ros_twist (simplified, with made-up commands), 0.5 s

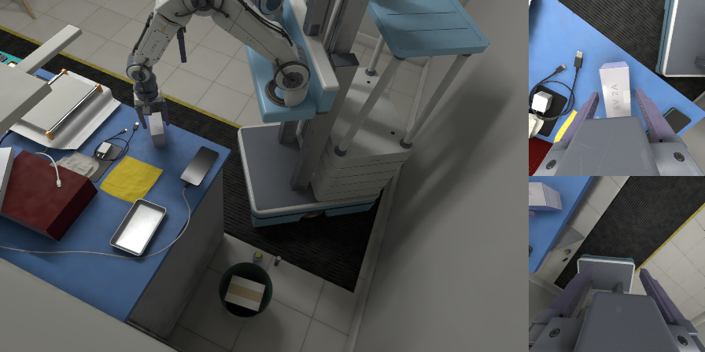R 586 -76 924, 0 0 -100, 0 -100 0, 80. L 704 146 810, 0 0 -100, -100 -8 0, 63. Camera 568 924 1729, -18 -49 -86, -98 19 10

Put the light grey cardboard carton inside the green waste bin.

right_twist: {linear: {x: 0.000, y: 0.000, z: 0.000}, angular: {x: 0.00, y: 0.00, z: 0.00}}
right_gripper: {position: 0.080}
left_twist: {linear: {x: -0.002, y: 0.001, z: -0.042}, angular: {x: 0.00, y: 0.00, z: 0.00}}
left_gripper: {position: 0.057}
